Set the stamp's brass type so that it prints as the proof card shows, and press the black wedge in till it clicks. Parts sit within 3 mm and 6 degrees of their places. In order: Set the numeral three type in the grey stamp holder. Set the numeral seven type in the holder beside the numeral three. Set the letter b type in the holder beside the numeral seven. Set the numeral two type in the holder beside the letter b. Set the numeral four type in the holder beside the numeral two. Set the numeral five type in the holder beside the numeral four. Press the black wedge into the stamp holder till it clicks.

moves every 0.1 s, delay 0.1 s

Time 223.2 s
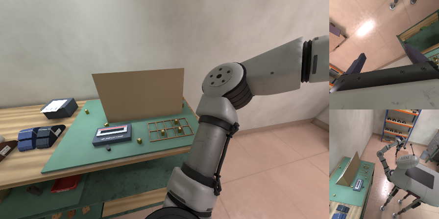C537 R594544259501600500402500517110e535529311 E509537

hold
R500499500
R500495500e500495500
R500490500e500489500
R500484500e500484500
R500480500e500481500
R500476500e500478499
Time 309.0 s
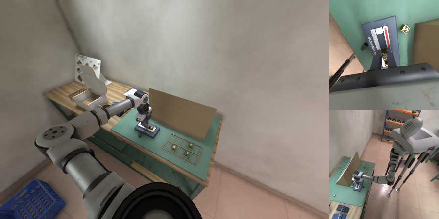C543 R467649372501600500548500588016e420576297 E491543

R505500497
R505500496
R505500497
R504500497
R503501498
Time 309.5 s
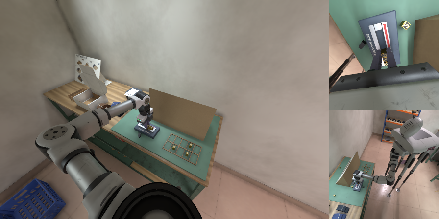C543 R469649370501600500548500588016e420576297 E491543

hold
hold
R501501499499500499517
hold
hold
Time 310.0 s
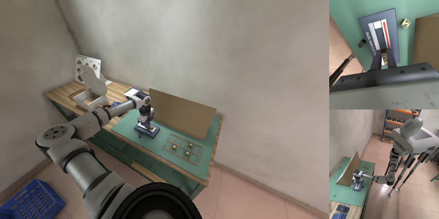C543 R470649370501600500548500588016e420576297 E491543

hold
hold
hold
hold
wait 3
R499491501
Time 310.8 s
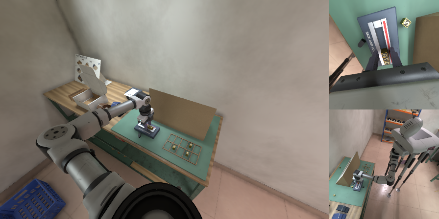C543 R470649370501600499548500588033e420577297 E491543

R499483502501501501491
R499480506505507502500
R499484511509514504500
R497491517513520506500
R496496520515523508500
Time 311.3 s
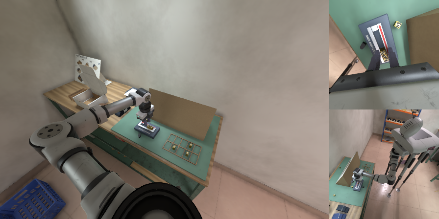C543 R469642374497599510562494578024e419572296 E491543

R497499520515525510500
R497499520515525511500
R496499521514524512500
R496499521514522513500
R497503519512519513500
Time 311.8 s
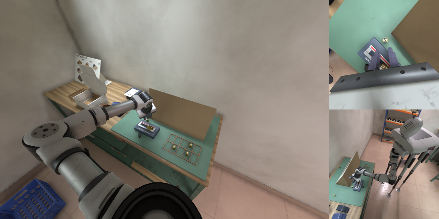C543 R467641385488592538590494543024e419570294 E491543

R498508515509515510500
R499511509505508506500
R499511504
R500508500
R500505500500500500500
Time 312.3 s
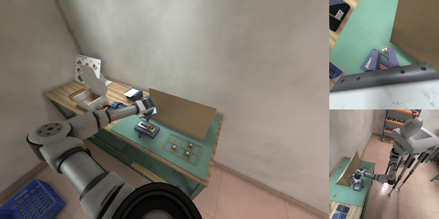C543 R467646389485586548595500530024e419572295 E491543

hold
hold
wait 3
R499505502
R498510505
R498515508
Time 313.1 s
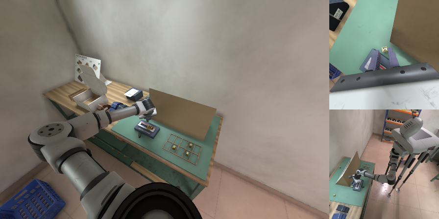C543 R467647389485587548595500530024e419573296 E491543

R498516509
R497514508
R498511506500500500490
R499508504
R500505502
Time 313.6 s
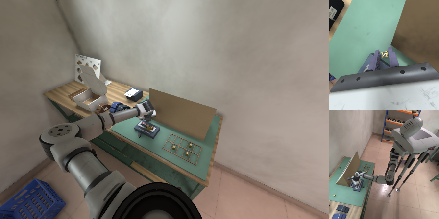C543 R466654393485587548595500530024e421577298 E491543

R499502501
hold
hold
R500499500500500500492
hold
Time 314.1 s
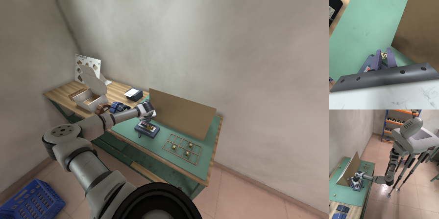C543 R465655394485587548595500530016e421578298 E491543

hold
R500500500
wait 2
R500492500
R500484500500499500500
R499475499499494500500
R499471497498488499500
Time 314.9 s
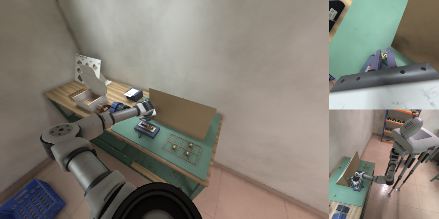C543 R465651393485587548595500531015e421575298 E491543

R500471492498482499500
R499475487498477499500
R499482481499474500500
R499487477499474500500
R500494474500474501500
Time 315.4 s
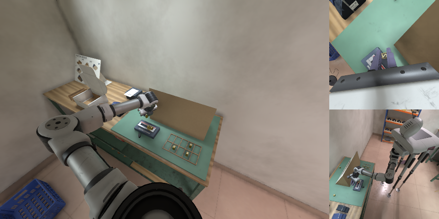C543 R465639387470588537578500563015e423569301 E491543

R500497473501475502500
R500500473501479503500
R500501475501483502500
R500504483501490501500
R500507491
